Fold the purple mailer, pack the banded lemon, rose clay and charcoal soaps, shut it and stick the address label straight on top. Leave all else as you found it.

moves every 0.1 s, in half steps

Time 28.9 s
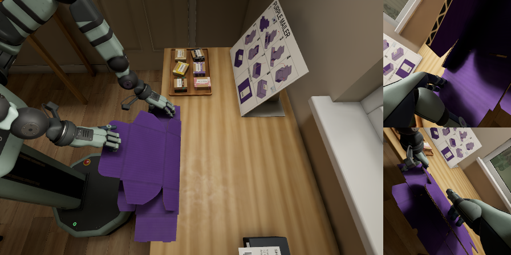C563 R433637304494600499599506515000t554581567i519568588m504570593r489566589e406531265 L468673357501600500402501518080t513511603i518411604m503410605r489410602e423560378

R533470500501504496500m500501500 Lm500496502
R564442502502508489500
R584432505502510486500
R589442504501510484500 L497524500500500511500
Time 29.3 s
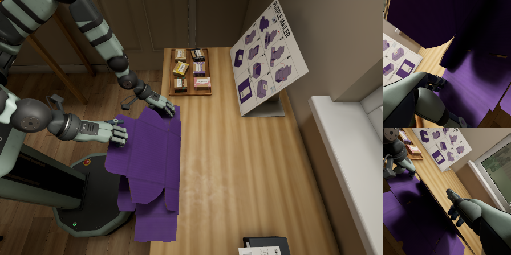C563 R443627304501600500600499510000t554581567i519568588m504571593r489566589e403528260 L468673357501600500402501518080t513511603i518411604m503410606r489410602e423560378

R592450504501510484500
R598456504501512484500i501500500 Lm501495500
R602468505501512487500
R602480505501510487500
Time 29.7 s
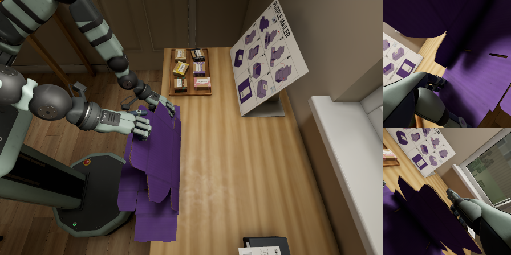C563 R463618304511599500599489502000t554581567i520568588m504571593r489566589e405530261 L468673357502600500401501517080t513511603i518411604m503410606r489410602e423560378

R605490505500510486500
R606494504500510486500
R606498504500508486500
R603502504501506487500
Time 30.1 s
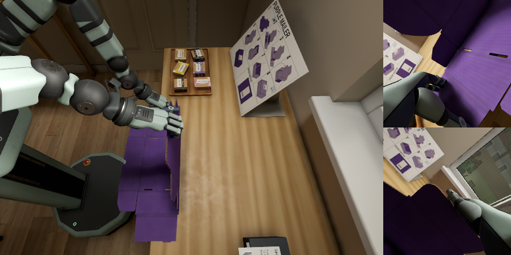C563 R485616305520598499598479495000t554581567i520568588m504571593r489566589e412536266 L468673357502600500401501517080t513511603i518411604m504410605r489410602e423560378

R606516504501506490500 Lm500495500
R602526503500504494500
R599518503500502497500
R589498502500502497500t500499501
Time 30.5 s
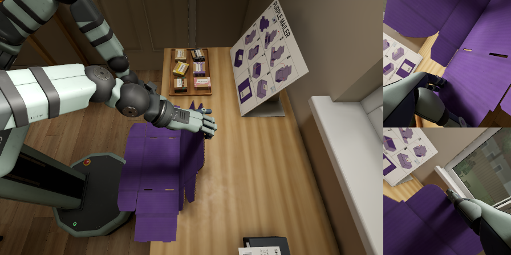C563 R507619305525597497596475492000t554581566i520568588m504571593r489566589e422547272 L468673357501600500401501517080t513511603i518411604m504411605r489410602e423560378

R551454501
R513420501
R496434499
R496476499
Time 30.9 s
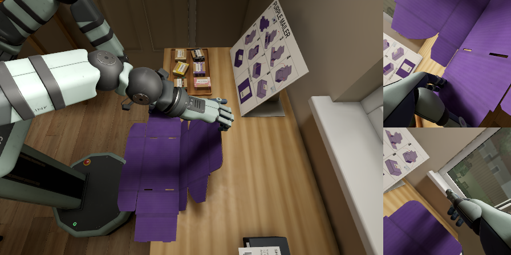C563 R513607305526597497596474491000t554580567i520568588m504571593r489566589e421546273 L468673357501600500401501517080t513511603i518411604m504410604r489410602e423560378

Lm500495502
hold
L497524500
hold
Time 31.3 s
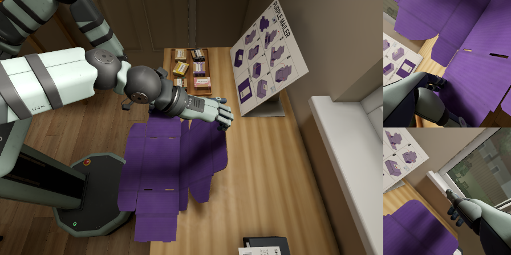C563 R513607305526597497596474491000t554580567i520568588m504571593r489566589e421546273 L468673357502600500401502517080t513511603i518411604m503411605r489410602e423560378

L494524500
L496522502
hold
Lm500494500
hold
Lm500493500
Rt502498501i499501502
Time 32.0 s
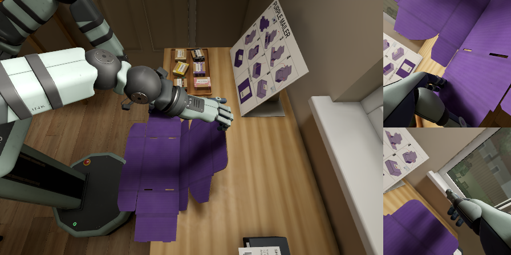C563 R513607305526597497596474491000t554580567i520568588m504571593r489566589e421546273 L468673357501600500401501517080t513511603i518411604m504411605r489410602e423560378

Rt510483512i499505510m500502503r500501502
Rt505456527i499513515m500507506r500507507
Rt482433535i499515513m500512509r500515511 Lm499493500
Rt453427525i499512507m499516509r501518510
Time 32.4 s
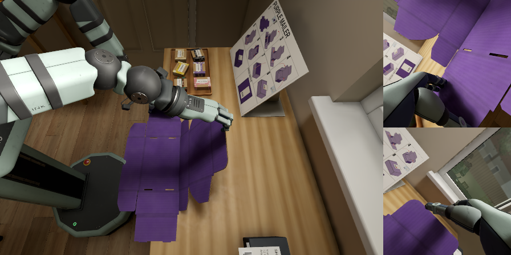C563 R513607305526597497596474491040t553530599i519584604m504581602r489577599e421546273 L468673357501600500401501517080t513511603i518411604m504411605r489410602e423560378

Rt455449511r501514506
Rt470471499i499504499
Ri500502499r500504500
Rt495495498r500503500
